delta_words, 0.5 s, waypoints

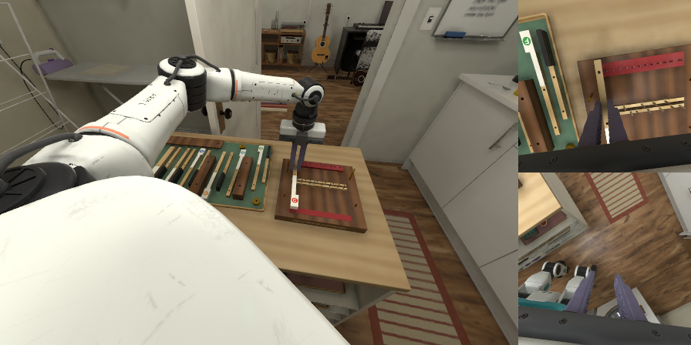R 372 275 -138, 0 100 1, 66 0 -75, 40. L 128 453 496, 0 100 0, 98 0 -18, 11. Base. Head 48 44. Camera 1350, 0 70 72, 100 0 0

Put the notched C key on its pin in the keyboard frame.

R right 0 L down 4 near 1 tipaway 0 close 11 B500500500
